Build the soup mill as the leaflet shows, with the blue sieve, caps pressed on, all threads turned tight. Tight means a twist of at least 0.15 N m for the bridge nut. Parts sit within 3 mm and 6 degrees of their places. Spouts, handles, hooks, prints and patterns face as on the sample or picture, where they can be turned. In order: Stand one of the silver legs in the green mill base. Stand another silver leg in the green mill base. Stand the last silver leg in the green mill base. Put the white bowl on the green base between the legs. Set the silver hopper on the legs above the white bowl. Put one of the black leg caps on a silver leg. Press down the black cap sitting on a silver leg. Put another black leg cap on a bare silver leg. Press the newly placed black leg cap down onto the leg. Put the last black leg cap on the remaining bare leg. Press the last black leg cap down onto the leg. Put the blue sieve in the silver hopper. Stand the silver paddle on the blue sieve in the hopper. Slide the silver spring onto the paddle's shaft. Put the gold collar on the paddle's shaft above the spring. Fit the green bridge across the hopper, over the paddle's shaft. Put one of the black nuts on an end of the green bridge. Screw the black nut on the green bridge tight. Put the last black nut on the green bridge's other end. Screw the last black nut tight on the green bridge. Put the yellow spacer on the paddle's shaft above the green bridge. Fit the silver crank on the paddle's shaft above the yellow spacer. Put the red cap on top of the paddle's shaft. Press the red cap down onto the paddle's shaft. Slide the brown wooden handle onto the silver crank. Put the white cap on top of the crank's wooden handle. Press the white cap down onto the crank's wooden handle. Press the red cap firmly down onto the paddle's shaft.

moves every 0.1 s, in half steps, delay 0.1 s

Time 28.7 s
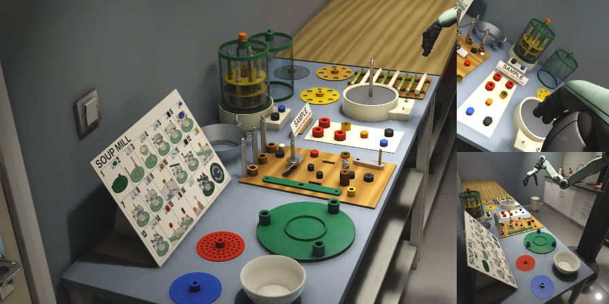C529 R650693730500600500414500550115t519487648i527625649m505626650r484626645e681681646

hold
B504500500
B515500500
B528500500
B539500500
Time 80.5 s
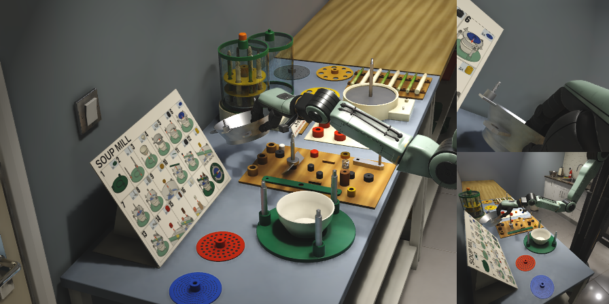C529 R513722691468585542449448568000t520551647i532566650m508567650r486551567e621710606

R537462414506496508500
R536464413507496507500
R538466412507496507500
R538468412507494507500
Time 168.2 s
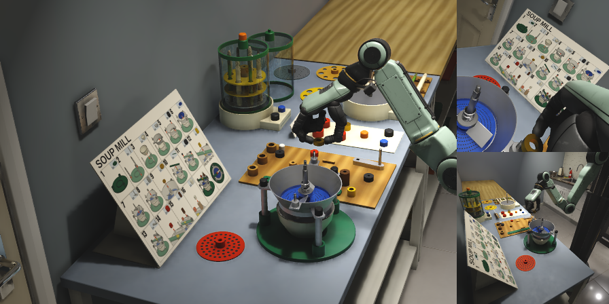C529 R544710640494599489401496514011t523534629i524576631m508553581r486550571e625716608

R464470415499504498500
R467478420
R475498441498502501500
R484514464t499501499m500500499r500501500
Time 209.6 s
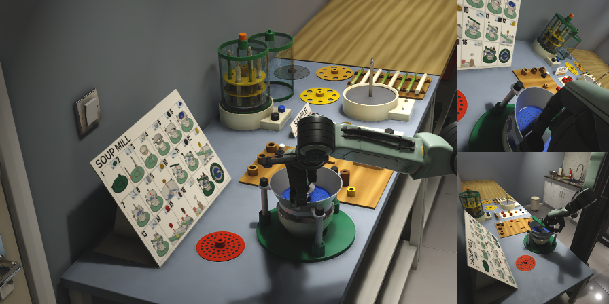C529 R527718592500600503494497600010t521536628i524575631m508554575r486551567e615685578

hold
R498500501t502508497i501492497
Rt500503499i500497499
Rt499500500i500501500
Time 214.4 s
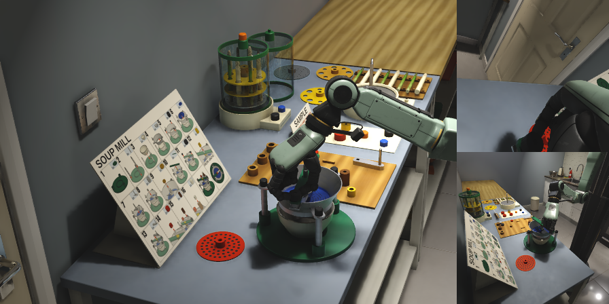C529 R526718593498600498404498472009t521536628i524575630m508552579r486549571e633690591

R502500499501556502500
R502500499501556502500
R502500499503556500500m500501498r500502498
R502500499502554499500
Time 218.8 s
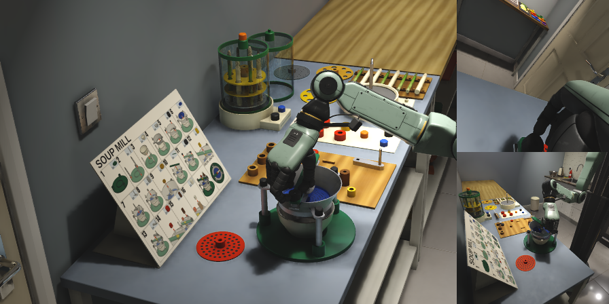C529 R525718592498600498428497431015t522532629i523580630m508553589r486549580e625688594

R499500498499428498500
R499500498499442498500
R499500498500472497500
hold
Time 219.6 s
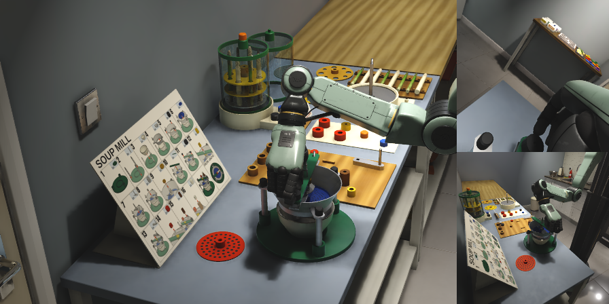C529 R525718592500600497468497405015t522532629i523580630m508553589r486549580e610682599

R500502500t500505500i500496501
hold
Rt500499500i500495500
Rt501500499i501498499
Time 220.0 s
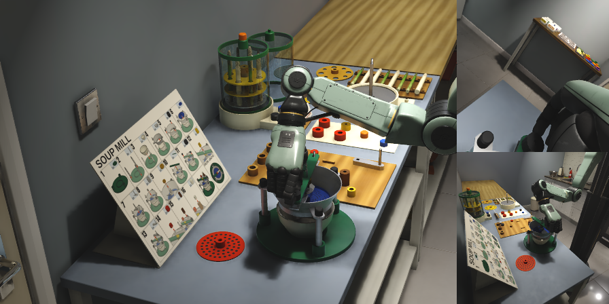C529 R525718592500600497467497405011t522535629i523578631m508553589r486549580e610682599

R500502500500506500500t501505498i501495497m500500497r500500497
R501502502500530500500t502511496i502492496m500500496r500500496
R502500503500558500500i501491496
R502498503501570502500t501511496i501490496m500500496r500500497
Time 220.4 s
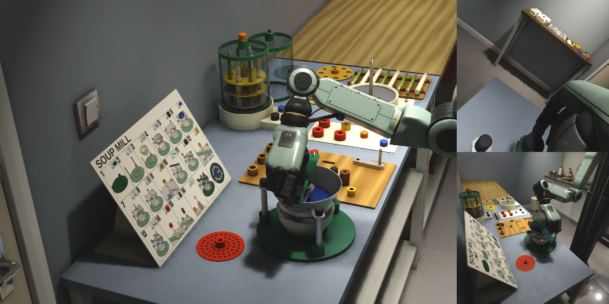C529 R525719592500600497452498412010t522535628i524576630m508553586r486549577e613683599

R503498500501572502500m500500496r500500497
R503500500501570502500i502490496m500500496r500500497
R501500502501568502500m500500496r500501497
R501500502501566502500m500500496r500501497
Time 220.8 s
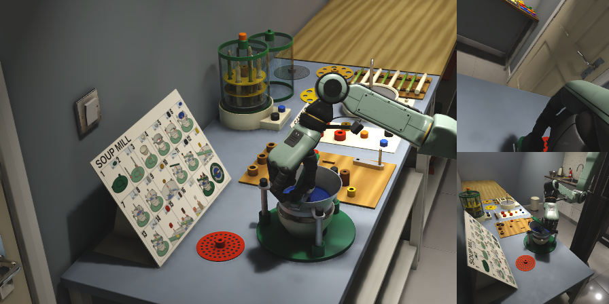C529 R525718593498600499414498449009t522536628i524576630m508553581r486549573e627689593

R503500500501562502500
R503500500501558502500m500500497r500501497
R502500499501556502500
R502500499500556500500m500501498r500501497
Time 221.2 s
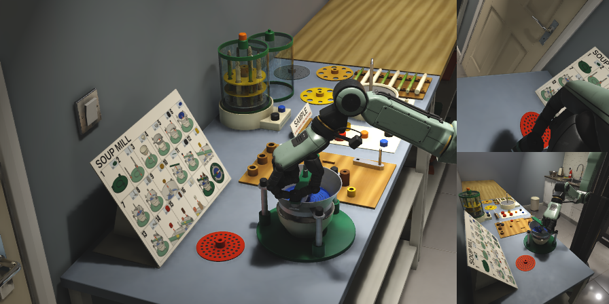C529 R526718593497600500400497494009t522536628i524576630m508553577r486550570e637691589

R502498499500554500500
R502500499501554502500
R503500500501556502500
R503500500502558499500
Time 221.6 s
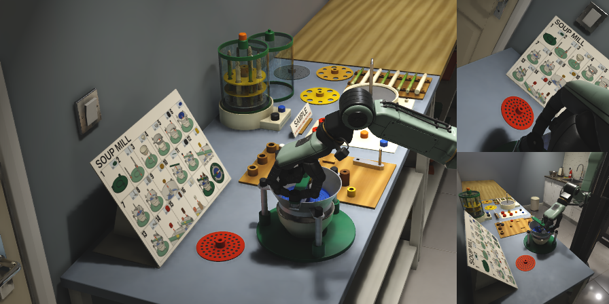C529 R526718593497600501407497536010t521536628i524576630m508554576r486551567e639691587

R502500499500560497500
R500500497500562500500
R502500499500566500500
R502498499502570499500
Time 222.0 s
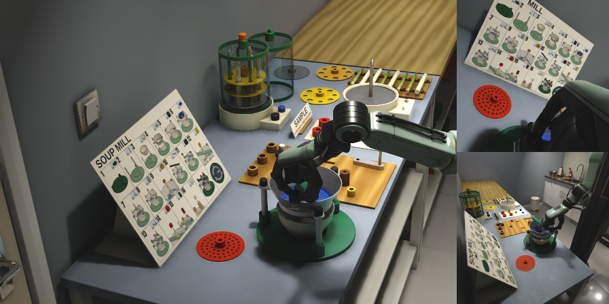C529 R527718593497600502434497575010t521536628i524576630m508554576r486551567e634690584

R500500497500570497500
R500500497499570498500
R500498497500566500500
R502498499502542499500
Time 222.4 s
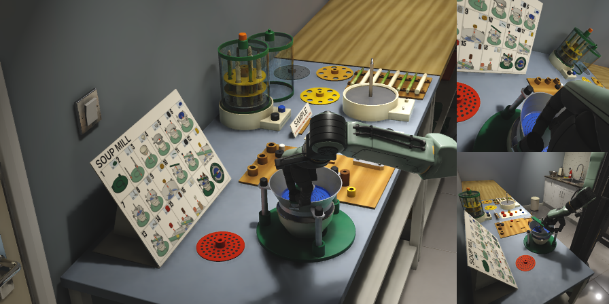C529 R527718593498600503482497598010t521536628i524576630m508554576r486551567e621687580

hold
Rt503508497i501491496r500501500
Rt502505499i500494498
Rt502504499i500496498
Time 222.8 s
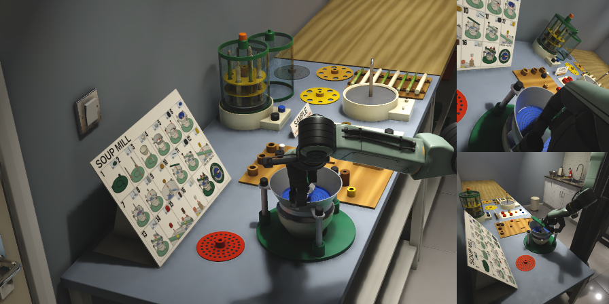C529 R528718592500600504494496600010t522536628i524576630m508554576r486551567e615685578

hold
Rt500502499i500498499
R500500500t500501500i500499500
Rt500499500i500500499
Ri500500499
R498500501500484500500t500499499i500501499
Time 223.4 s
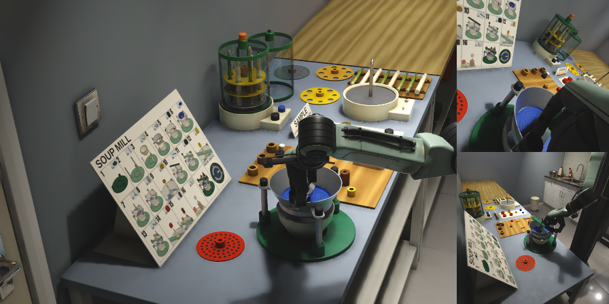C529 R527718592500600503494496600012t523535629i523577631m508554576r486552567e615685578

R500500503499454498500t500499499i500501500
R500500503498434501500t500497499i500502500
R500498503498428501500t500497500
R501498504500430500500t500498500
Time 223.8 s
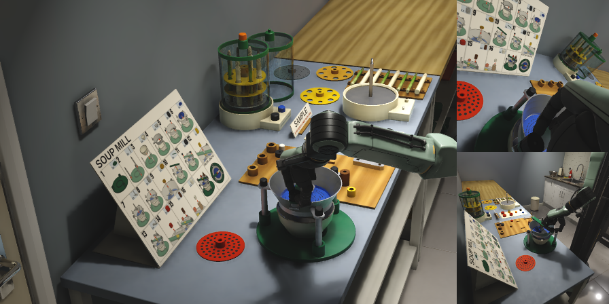C529 R527718593499600503464497593014t523533628i523578630m508554576r486552567e623688581

R498498501500430503500t500500501i500501500m500499506r500498505
R497500500500432503500m500499507r500497508
R498500501498438501500m500500507r500498509
R498500501498440501500m499500507r500499507
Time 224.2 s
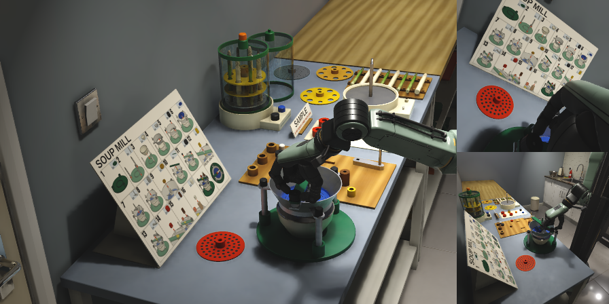C529 R527718593498600502422497562016t523531629i523580630m508553580r486550572e635690585

R497500502498442501500m499500506
R497498502498444501500m500499505r500499503
R497500500498446501500
R499500498498446501500r500500501
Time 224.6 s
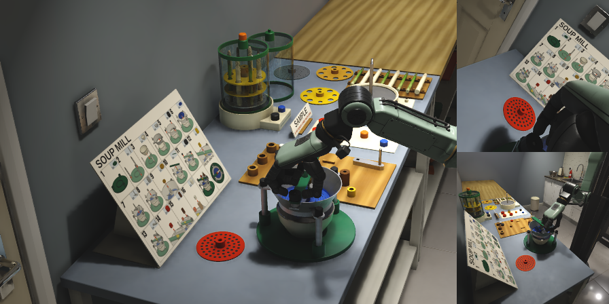C529 R526718593498600501402498521016t523532629i523580630m508553588r486549579e639691587

R497500500500446500500m500500501
R498500501500444500500
R497500500500442500500
R497502500500438500500
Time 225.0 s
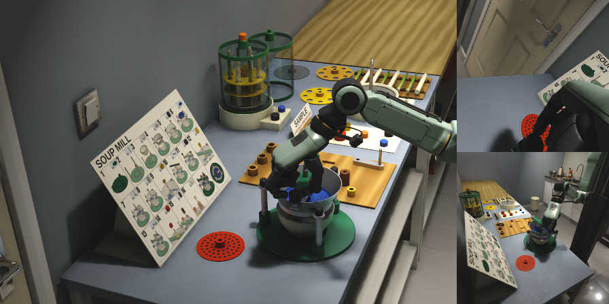C529 R526718593497600500402497479015t523532629i523580630m508552590r486548580e635690590

R497500500498434501500
R499500498499432498500
R499500498499430498500
R499498498499430498500
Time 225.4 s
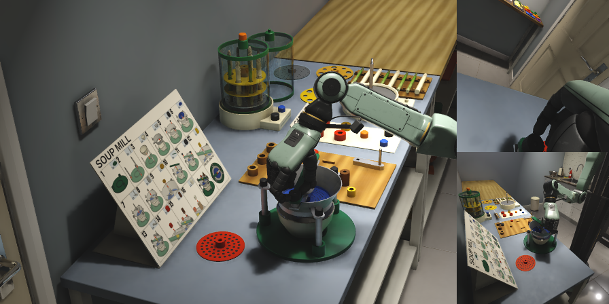C529 R525718592497600498425497434015t523532629i523580630m508552590r486548580e625688594

R499498498499430498500
R499500498499444498500
R499500498502474499500
hold
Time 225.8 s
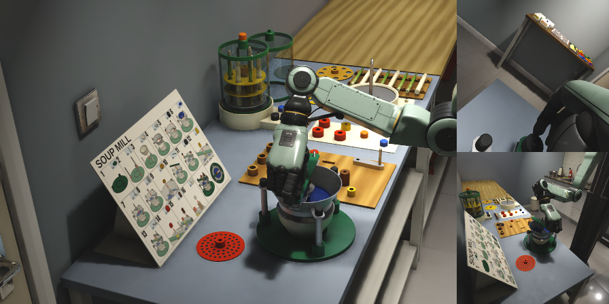C529 R525718592499600497466496406015t523532629i523580630m508552590r486548580e611683599

hold
hold
hold
hold
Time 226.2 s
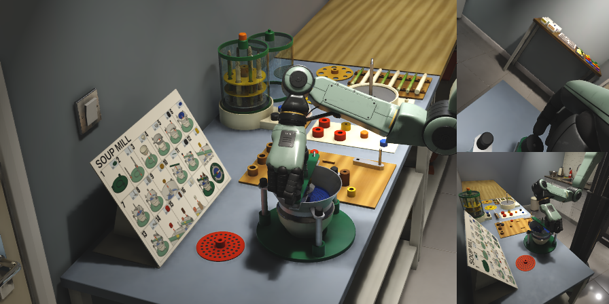C529 R525718592499600498468497405015t523532629i523580630m508552590r486548580e610682599

R500502500
hold
hold
R501500502
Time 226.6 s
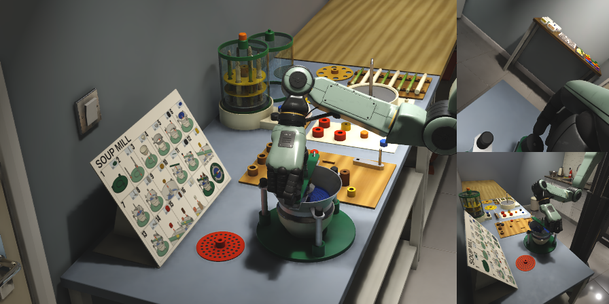C529 R525718592499600498468497405015t523532629i523580630m508552590r486548580e610682599

hold
Rt500502500i500499500
Rt499505500i500496501
R500502500
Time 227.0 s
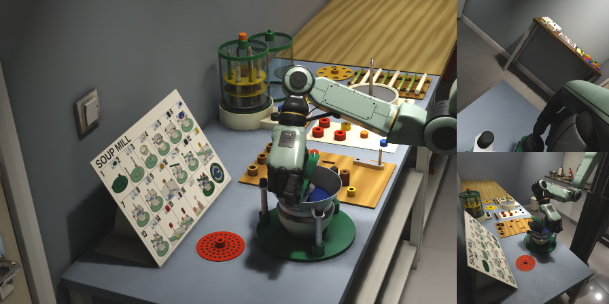C529 R525718592499600498467497405015t523532629i523580630m508552590r486548580e610682599

R500502500499500498500i500495500
Rt500499499i500498499
Rt501503498i501495497m500500497r500500498
R499500498500504500500t502508496i502491495m500499496r500500496
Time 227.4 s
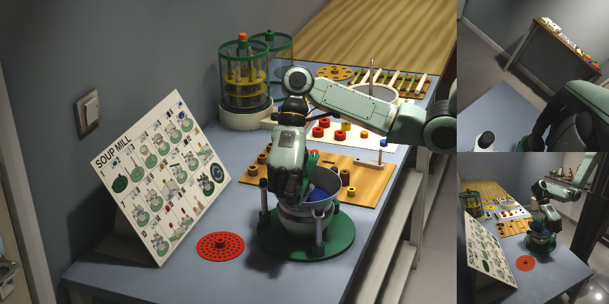C529 R525718592500600497467497405011t522535629i523577631m508552590r486548580e610682600

R500500500500530500500t501510496i502490495
R501500502501558502500t501511496i502490496m500500496r500500496
R502498503501570502500m500500496r500500497
R504498502498572501500m500500496r500500497
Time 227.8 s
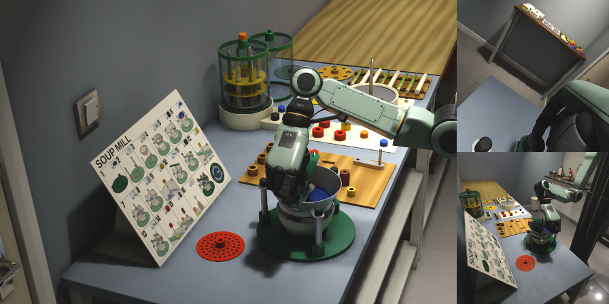C529 R525719592499600497447497415009t522536628i524576630m508551585r486548576e617685598

R501500502498570501500m500500496r500501497
R501500502501568502500
R503500500503566500500m500500496r500501497
R503500500503562500500
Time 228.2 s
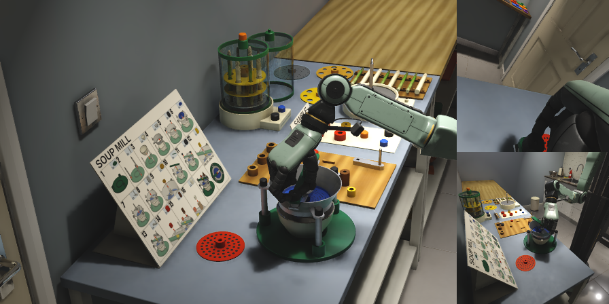C529 R525719593498600498411497455009t522536628i524576630m508552580r486549572e631689592

R503500500500558500500m500501497r500501497
R503500500500556500500
R501500502501556502500
R501500502501554502500m500502499r500501499
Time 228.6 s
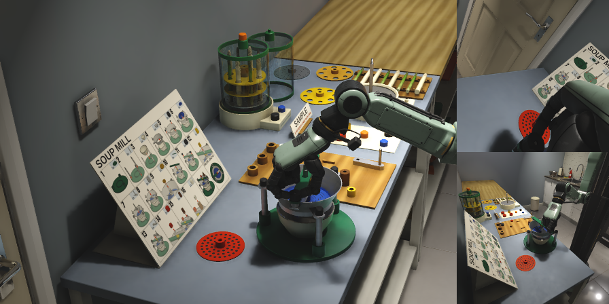C529 R526719593497600499400497499009t522536628i524576630m508553577r486550569e638691588

R503500500502554499500
R502500499502556499500
R502500499500558500500
R503500500500560500500
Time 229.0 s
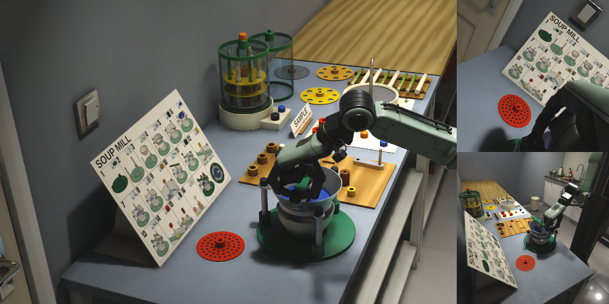C529 R526719593497600501409497541010t522536628i524576630m508554576r486551568e639691586

R503500500499562498500
R502500499499566498500
R500500497500568500500
R500500497502570499500
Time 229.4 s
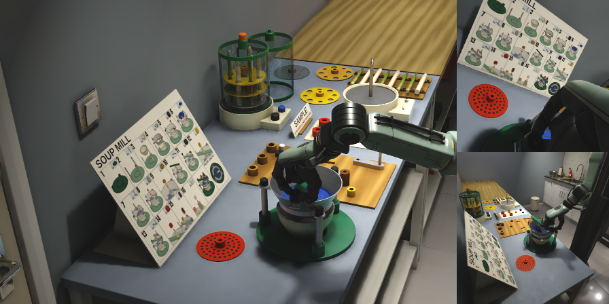C529 R527719593497600502439497579010t522536628i524576630m508554576r486551568e631690583

R502500499500572497500
R500500497499566498500
R502498499499540498500
R502498499499514498500
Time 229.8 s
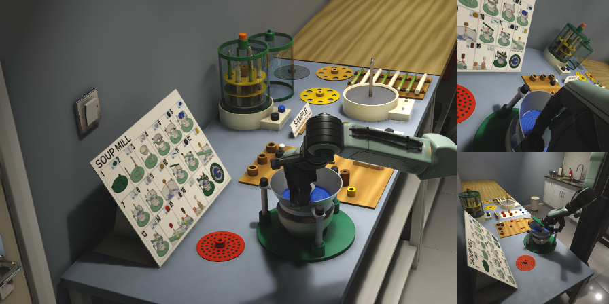C529 R527719592499600503488497599010t522536628i524576630m508554576r486551568e617685579

R501498502500502500500
hold
hold
Rt501505498i501494497
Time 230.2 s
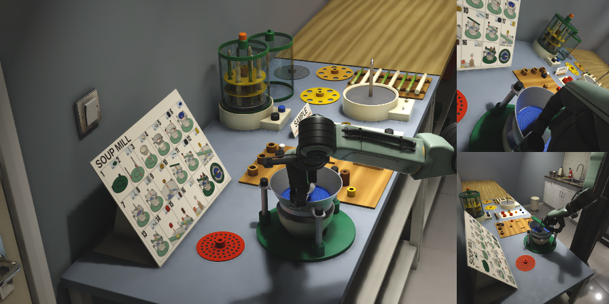C529 R528719592499600503494496600010t522536628i524576630m508554576r486551568e615685578

R500500500t500501500i500499500
Rt500499500i500501500
R500500500500494500500
R501500502500468500500t500499500i500501500
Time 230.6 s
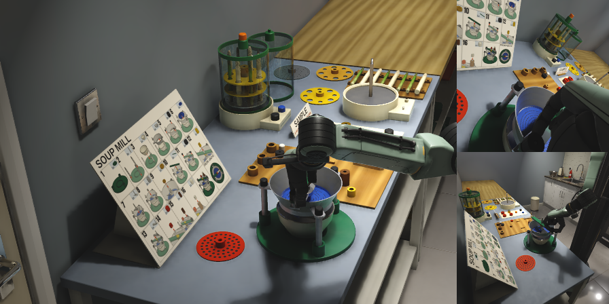C529 R527718592499600503494497600011t523535629i524577631m508554576r486551568e615685578

R500500503500442500500t500499500
R500498503500432500500t500497500i500502500
R501498504498428501500t500497500i500502500
R500498503498428501500t500497499i500502499
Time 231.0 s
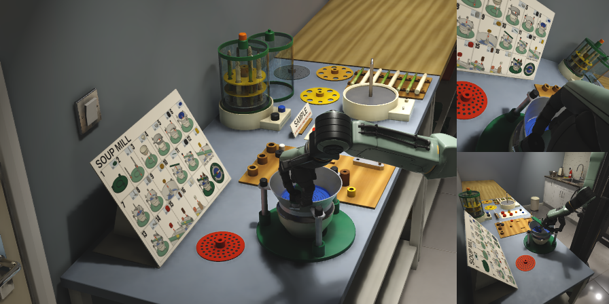C529 R527718593499600503458497591014t523533629i524578631m508554576r486551568e625688581

R498500501498432501500t499500500m500499503r500499503
R497500502498436501500i499501500m500499507r500499506
R497500502500438503500r500499506
R497500500500440503500m500500507r500499507
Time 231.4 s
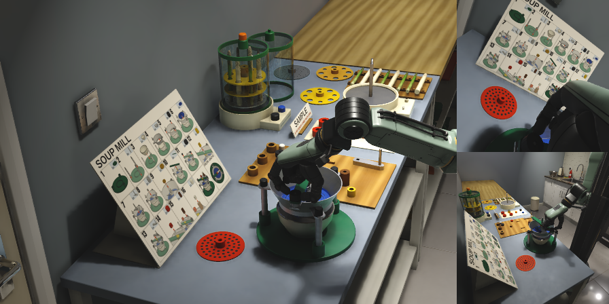C529 R527718593498600501418498558016t522532628i524580630m508553579r486550570e636691585

R497500500498444501500m500500506r500499506
R498500501500446500500m500499506r500499505
R498500501500446500500r500499503
R497500500498446501500
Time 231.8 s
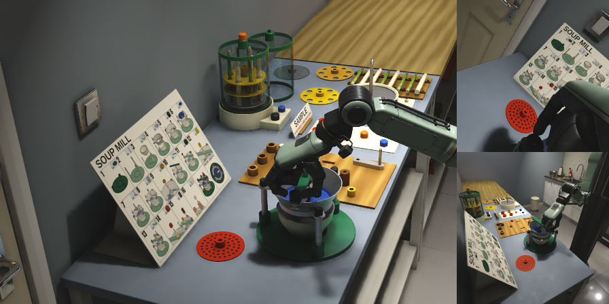C529 R526718593497600501401497517016t522532628i523581631m508553587r486549578e639691587

R497500500498444501500m500500501
R498500501500442500500
R497500500500440500500
R499500498499436498500
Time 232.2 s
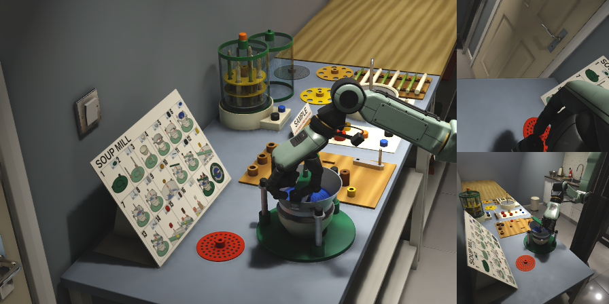C529 R526718593497600499404497473015t522532628i523581631m508552589r486548580e635690590

R499500498499434498500
R497500500499432498500
R497500500499430498500
R498498497499428498500
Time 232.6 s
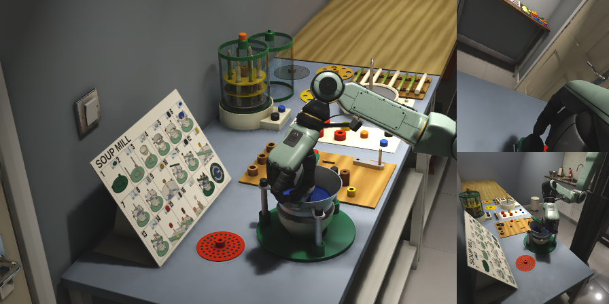C529 R525718592498600498429497430015t522532628i523581631m508552589r486548580e623687595

R500498497500434500500
R499500498500460500500
R499500498500486497500
hold
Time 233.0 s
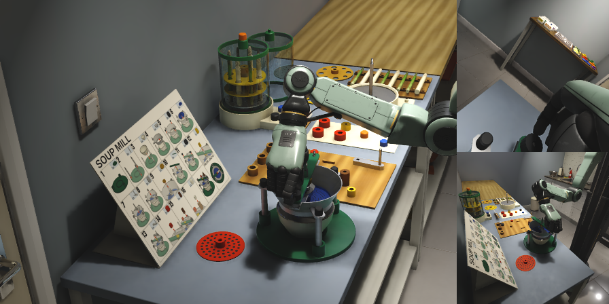C529 R525718592498600497467496406015t522532628i523581631m508552589r486548580e611682599

R503500500
hold
hold
R500502500t500503500i500496500
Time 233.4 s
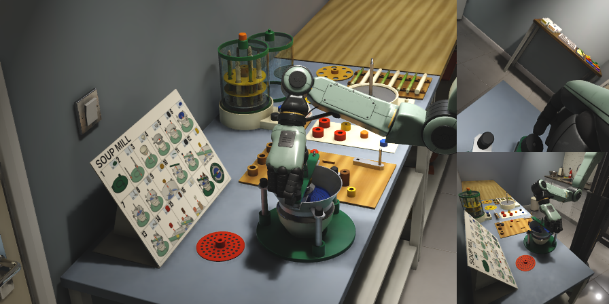C529 R525718592499600497468497405015t522532629i523581631m508552589r486548580e610682600

R499502498t500505500i500495500
R499502498i501495500
Rt501498500i501495500
Rt501500499i501498499
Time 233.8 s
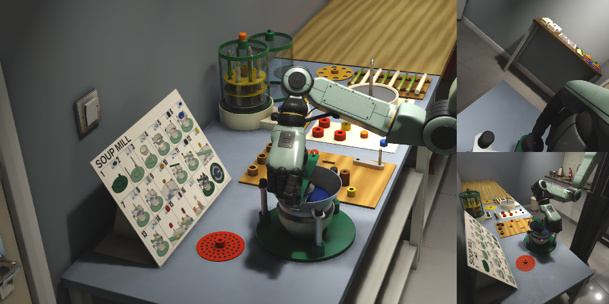C529 R525718592500600497468497405011t522535629i523577631m508552589r486548580e610682599

R500500500500506500500t501505498i501494497m500500497r500500497
R501500502500532500500t501511496i501492495m500500496r500500496
R502500503500558500500t501511496i501491496
R504500502501570502500t501511496i502490496m500500496r500500497
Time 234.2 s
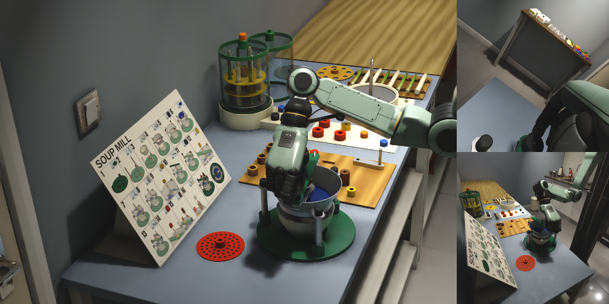C529 R525719592500600497452497412009t522535628i524575630m508552586r486548577e613683599

R503500500501572502500i502490496m500500496r500500497
R503500500498570501500m500500496r500500497
R501500502500568500500m500500496r500501497
R500500500501566502500m500500496r500501497
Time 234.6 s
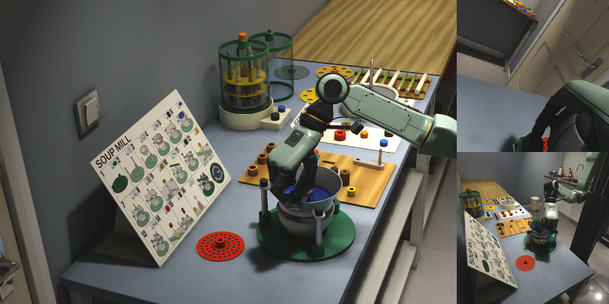C529 R526719593498600497414497449009t522536628i524575630m508553582r486548573e628689593

R502500499501562502500
R503500500501558502500m500500497r500501497
R503500500503556500500
R502500499502556499500m500501498r500501498
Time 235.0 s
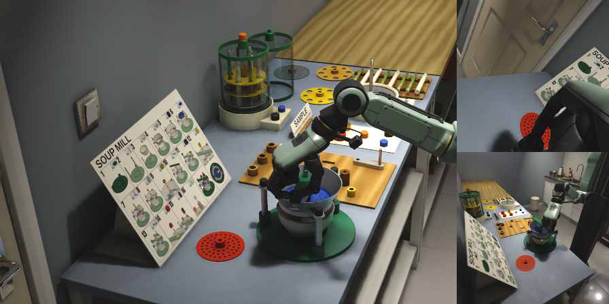C529 R526719593497600499400497494009t522536628i524575630m508553577r486550570e637691589

R502500499500556500500
R502500499500554500500m500501499r500502499
R502500499502554499500
R502500499502558499500
